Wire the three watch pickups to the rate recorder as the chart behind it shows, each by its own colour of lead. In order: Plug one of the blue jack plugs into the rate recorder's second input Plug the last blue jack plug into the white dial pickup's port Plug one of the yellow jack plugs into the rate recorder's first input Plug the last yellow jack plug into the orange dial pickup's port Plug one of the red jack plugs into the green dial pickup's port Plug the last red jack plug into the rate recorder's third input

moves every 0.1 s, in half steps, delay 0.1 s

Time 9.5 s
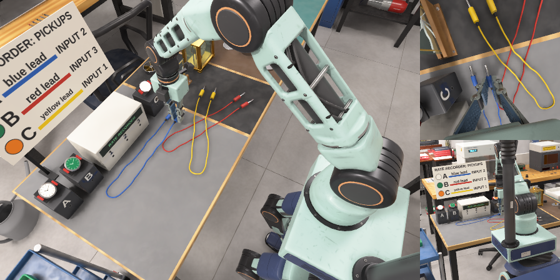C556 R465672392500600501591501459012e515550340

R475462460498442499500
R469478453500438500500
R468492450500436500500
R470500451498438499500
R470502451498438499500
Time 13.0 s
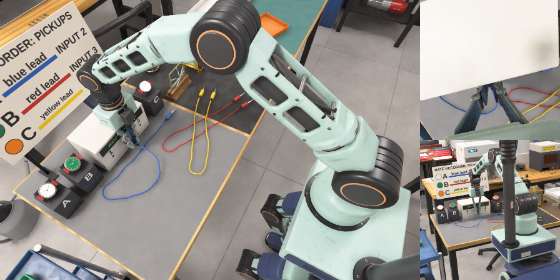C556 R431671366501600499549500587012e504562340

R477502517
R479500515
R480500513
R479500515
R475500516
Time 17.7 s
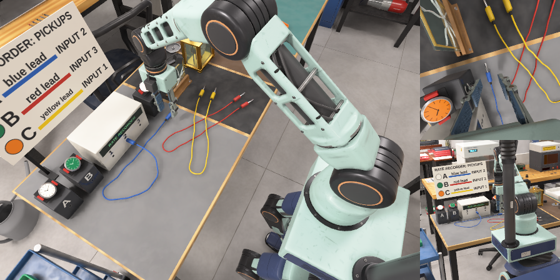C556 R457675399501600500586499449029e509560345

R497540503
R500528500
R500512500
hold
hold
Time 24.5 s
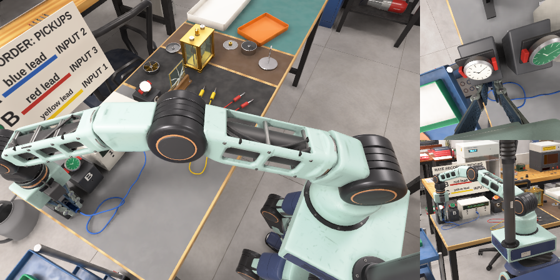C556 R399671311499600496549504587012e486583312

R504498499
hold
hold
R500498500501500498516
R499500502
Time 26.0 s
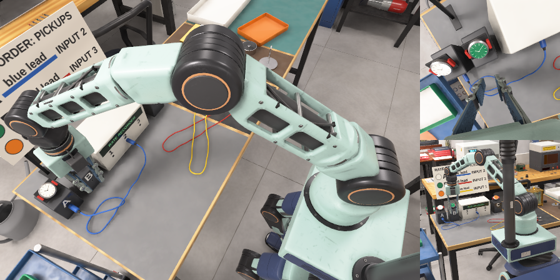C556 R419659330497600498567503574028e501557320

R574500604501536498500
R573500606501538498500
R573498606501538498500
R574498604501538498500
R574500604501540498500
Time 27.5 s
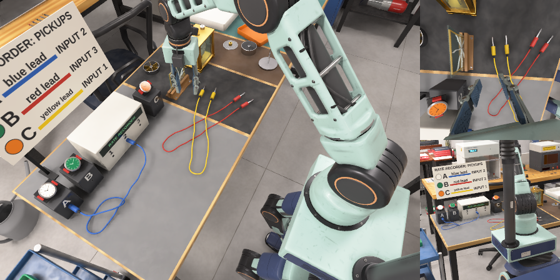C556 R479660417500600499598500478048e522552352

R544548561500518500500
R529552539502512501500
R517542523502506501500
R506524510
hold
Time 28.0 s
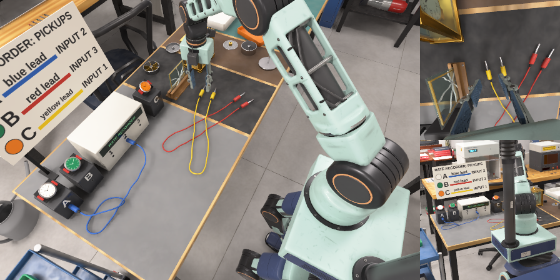C556 R486671427500600499595500468048e522559360

R500500500
hold
R500502500500502500480
R499518502502502501500
R499536504502502499500
R499542502
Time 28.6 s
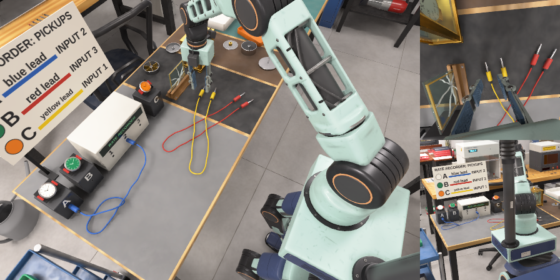C556 R486674427500600500595500468030e521561361

R499536502
R502520501
hold
hold
R500500500500500500472
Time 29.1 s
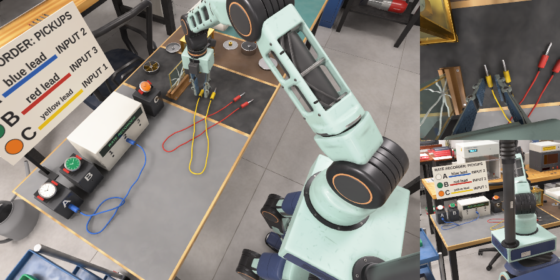C556 R486680427501600500594499467028e520563362

hold
hold
hold
hold
hold
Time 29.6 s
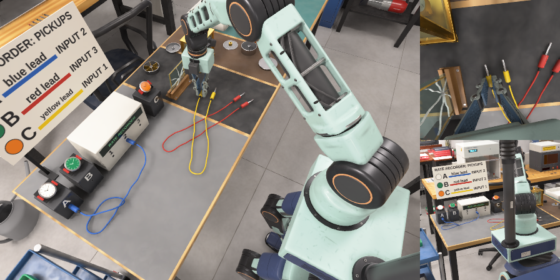C556 R486680428501600500594499467012e520563362

hold
hold
R497478497
R494456492500496500500
R487432480500486500500
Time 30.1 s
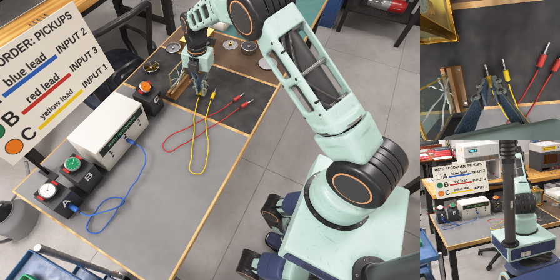C556 R485675427501600500595500468012e521560360

R477424463500474500500
R458442431500464500500
R444472405498458499500
R435492392498452499500
R432502389498448499500
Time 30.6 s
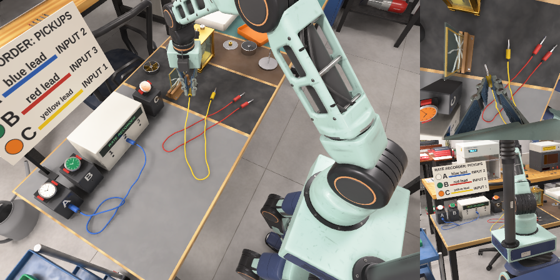C556 R474663407500600501600500502012e522549348

R434506390498444499500
R434504390498444499500
R434504390498444501500
R434506390498444501500
R434506390498446499500
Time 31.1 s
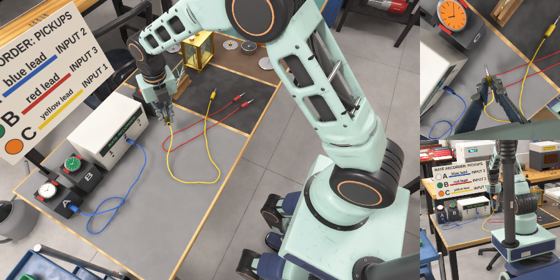C556 R454665373500600500582500557012e517547337

R434506390498450499500
R433506392499452502500
R436506398499456502500
R438512422500466500500
R439520449498476499500
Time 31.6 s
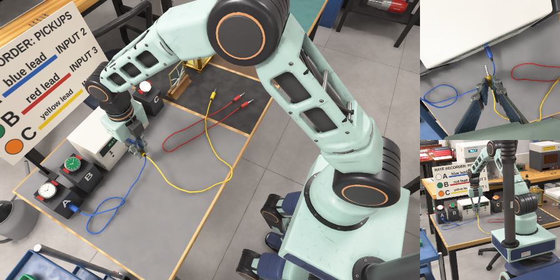C556 R438667349500600500555500583012e509550328

R450524479498486501500
R463520501499492502500
R480512507
hold
hold
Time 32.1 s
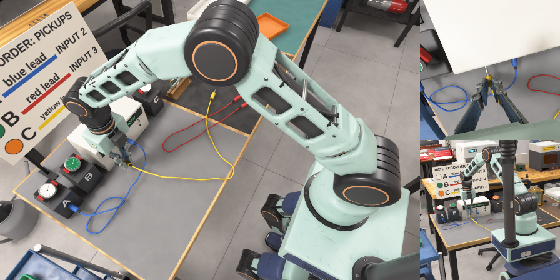C556 R429671347500600499549501587012e503557329

hold
hold
hold
R498498501
R495498505
R492500506
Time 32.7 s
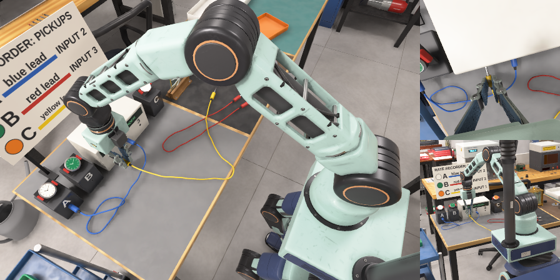C556 R429671347500600499549501587012e503558329

R490500506
R490500506
R490502506
R490500508
R490498508
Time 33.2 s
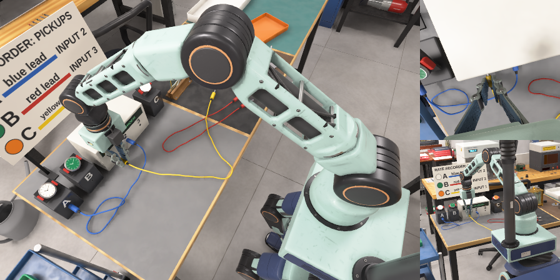C556 R426671349500600499549501587012e501560330

R490498508
R489500510
R489500510
R487500509
R487500509
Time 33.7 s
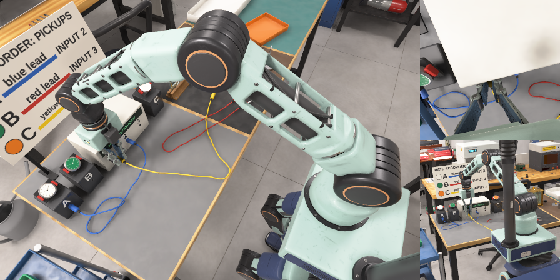C556 R424671350501600499549501587012e500562331

R487500511
R482500512
R480500513
R478500515
R475500516
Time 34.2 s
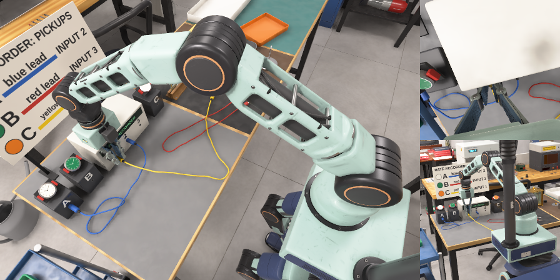C556 R423671351501600499549501587012e498565331

R478500515
R478500515
R476500514
R473500518
R498502501501500502500
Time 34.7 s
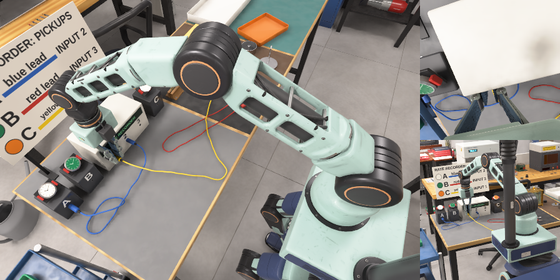C556 R421671351503600498549501587012e497568332

hold
hold
R497500503
hold
hold
R501498502503502503500
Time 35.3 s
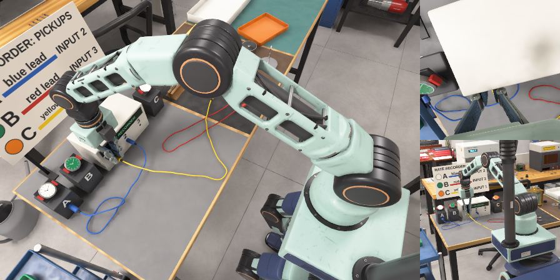C556 R421671351501600498548501587012e498566332

R504498501
R504498499501500502500
hold
hold
R502498501500500500516
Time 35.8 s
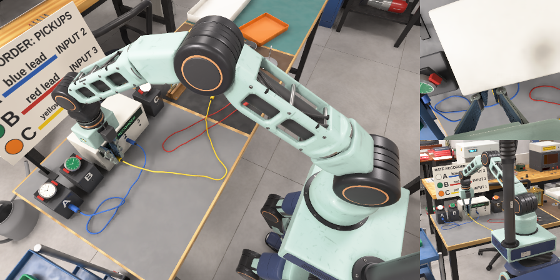C556 R421671351500600499549501587012e499564331

R499498502
R498498501
R501496498
R508480494
R520462495500504500500
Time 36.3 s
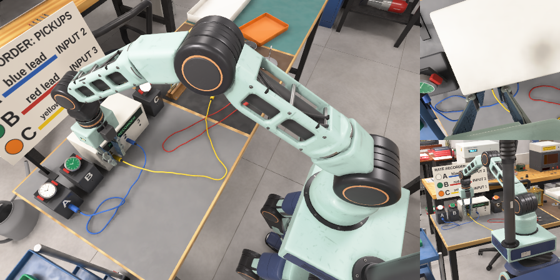C556 R422669351500600499549501587028e499563331

R543452511500512500500
R566454534500524500500
R581470561501534498500
R588488583501540498520
R589500594499546498500
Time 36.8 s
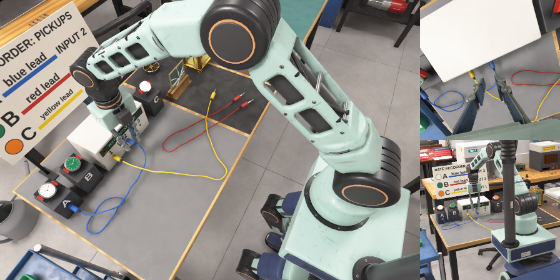C556 R442660365499600500571500570033e511550333

R589500596498552499500
R590500592500554500500
R590498592501554498500
R590498592501554498500
R587500593501554498500
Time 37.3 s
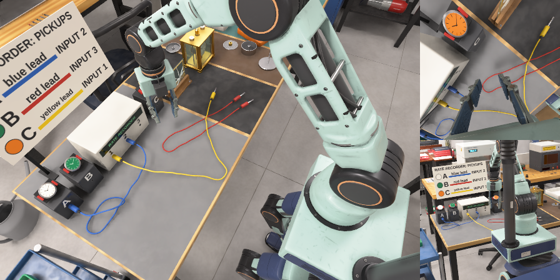C556 R466660391500600500597500526048e521545340

R589500594501554498500
R588500591501552498500
R590504592501548498500
R586512589502544501500
R570528572502536501500
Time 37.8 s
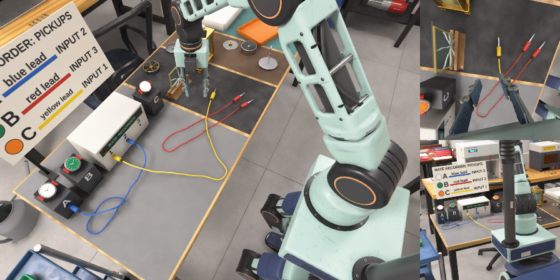C556 R488661414500600499599500483048e527547350

R556542556501526498500
R538546537501516498500
R523538523502510501500
R510522509
R503508503
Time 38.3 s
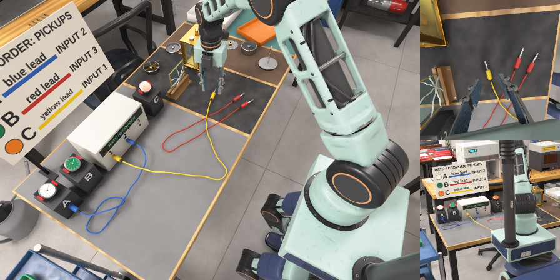C556 R497671423500600500595500469048e527552357

R500500500
hold
hold
hold
R498518501501498498480
R497534503
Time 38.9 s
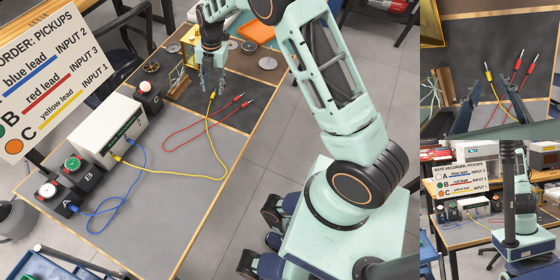C556 R497671423500600500595500469048e526553358

R497540503500498500500
R499532502500498500500
R502518501
R500506500
hold
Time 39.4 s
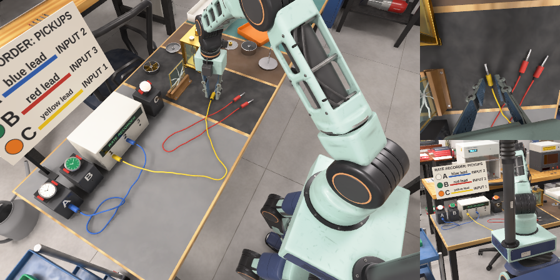C556 R497679424501600500596499470028e525557360

R500500500500500500484
hold
hold
hold
hold
R500506500
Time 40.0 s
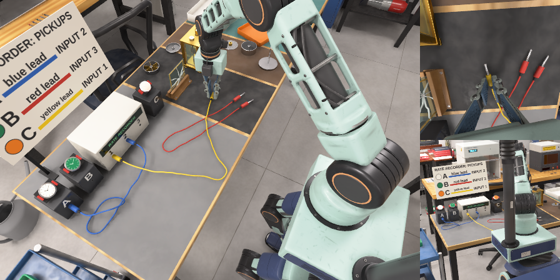C556 R497679424501600500596499470013e525557360

R500512500
hold
hold
hold
R500504500500500500494
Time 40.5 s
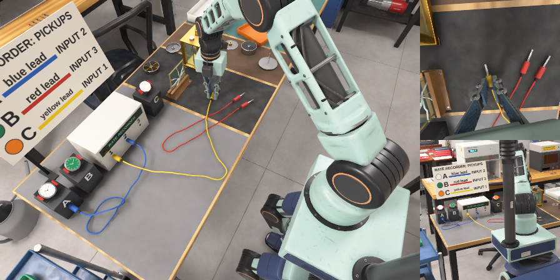C556 R497680424501600500596499470013e524557360

R500504500500500500494
R501504498500500500494
hold
hold
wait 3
R499486498500498500500
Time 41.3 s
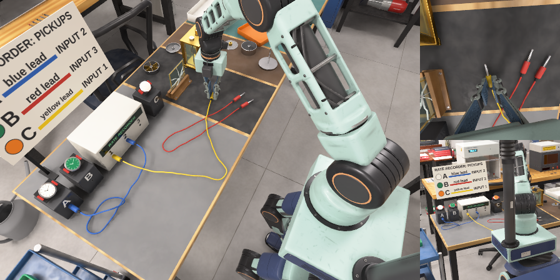C556 R497680424501600500596500470012e524557360

R495466495500492500500
R488444489500478500500
R480438480498462499500
R465446466498448499500
R454464455498440499500
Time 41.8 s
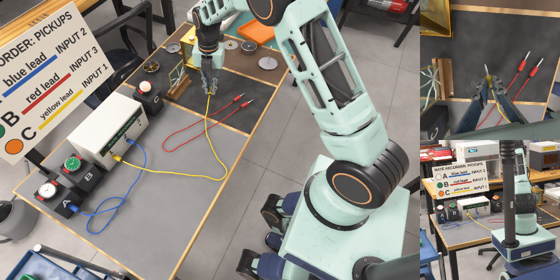C556 R494668420500600500600500492012e528550355

R449482449498436499500
R447496449498436499500
R449504449500438500500
R447506449500438500500
R441508449498436501500
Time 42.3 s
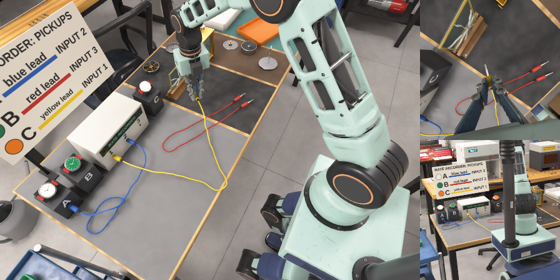C556 R478666405501600500584499555012e526547350

R437512457498438501500
R435518473500446500500
R435520489500456500500
R445520504499470502500
R463516513499486502500
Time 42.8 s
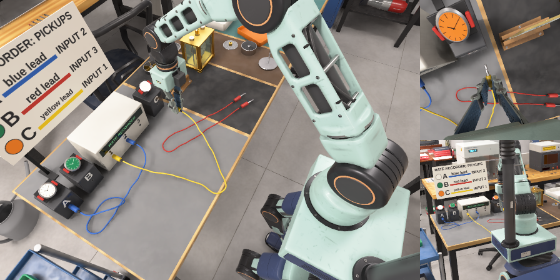C556 R462670399501600500551500586012e519555352

R481508509
hold
hold
hold
hold
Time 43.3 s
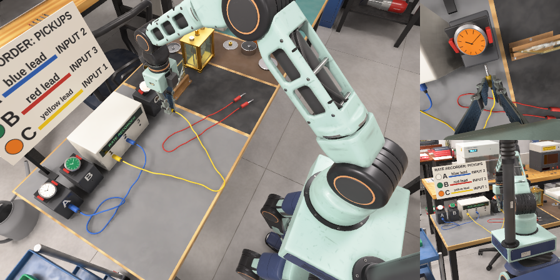C556 R459671400500600500549500587012e518557354

R498500501
R495500505
R492500506
R490500506
R491500504
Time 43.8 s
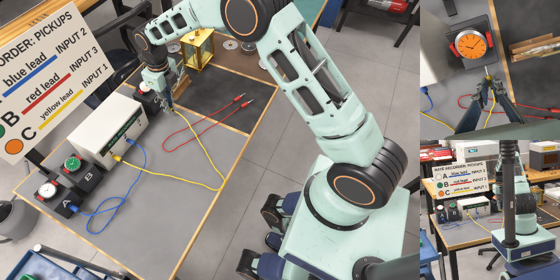C556 R458671401500600500549500587012e517558354

R490500506
R490500506
R490500508
R490500506
R490500508
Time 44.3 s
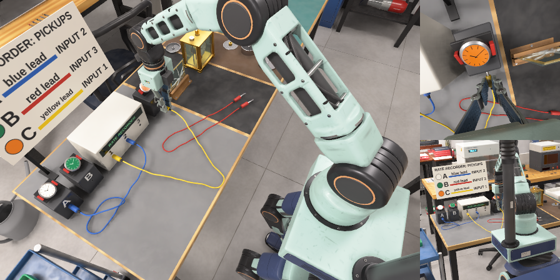C556 R455671403500600499549500587012e515560355

R487500509502500501500
R487500509
R488500507
R485500509
R483500510
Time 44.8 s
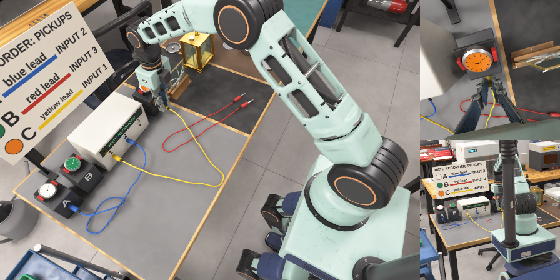C556 R453671404501600499549500587012e514563356

R480500513
R478500515501500502500
R478500513
R478500513
R476500514
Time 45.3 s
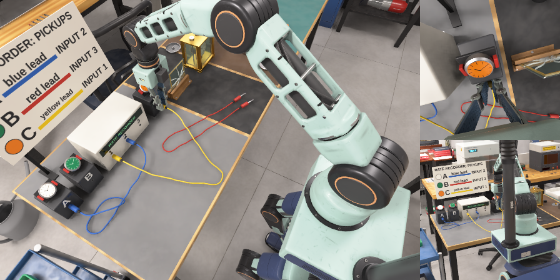C556 R451671405502600499549500587012e512566357

R476500514
R473500516
R498502501501500502500
hold
hold
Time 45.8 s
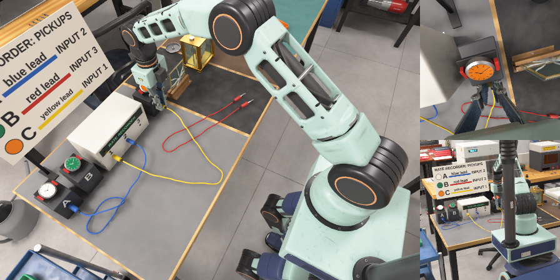C556 R451671405502600499549500587012e512565357

hold
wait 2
R500498500503500503500
R502498499
hold
R502498499
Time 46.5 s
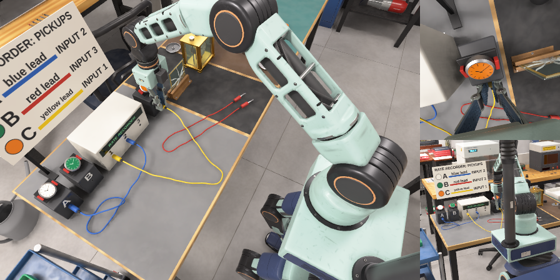C556 R451671405501600500549499587012e513564356

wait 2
R500498500499500502516
R498500499
R498498499500500500500
R500494500
R509480496500502500500
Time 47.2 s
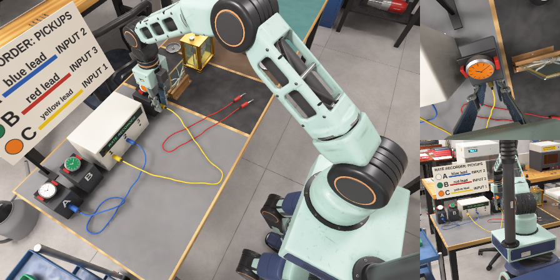C556 R451671405501600500548500587028e513564356

R523466492500506500500
R544458491500520500500
R564462494500538500500
R578474502500554500500
R587488508498564499520
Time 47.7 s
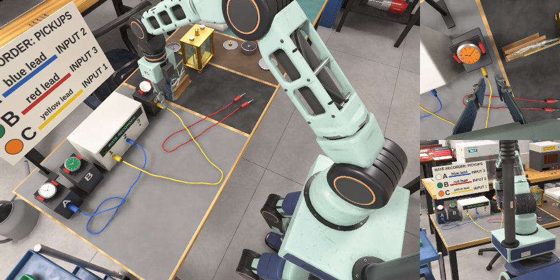C556 R462662403500600501566500575028e521552351

R586496510498566499500
R584498512500566500500
R580498511500568500500
R578500510500568500500
R576500510501568498500
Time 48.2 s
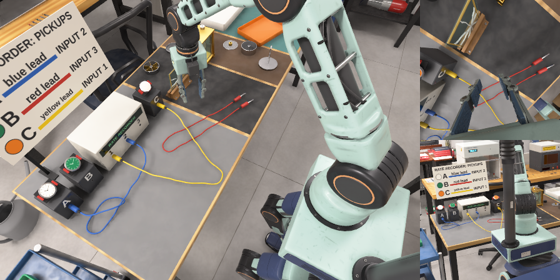C556 R485661406499600500598501521048e530543347

R576500510501568498500
R576498510500568500500
R580500511500568500500
R582502511500566500500
R584508512501566498500
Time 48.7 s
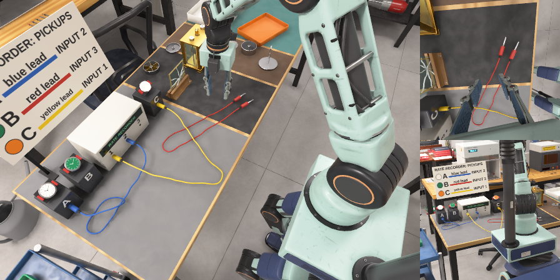C556 R508662409499600500588501452048e535539344

R582520509501562498500
R577536508500554500500
R558542507500538500500
R538538506501522498500
R518522501
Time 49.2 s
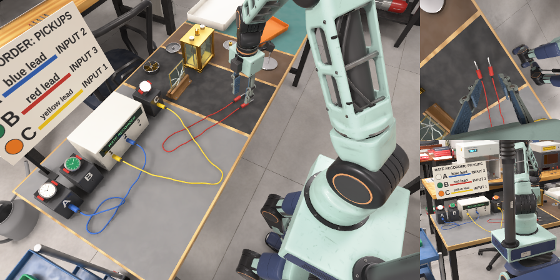C556 R526670412499600500559501420048e537540348

R504506499500502500500
hold
hold
R498518499501500498480
R498538499
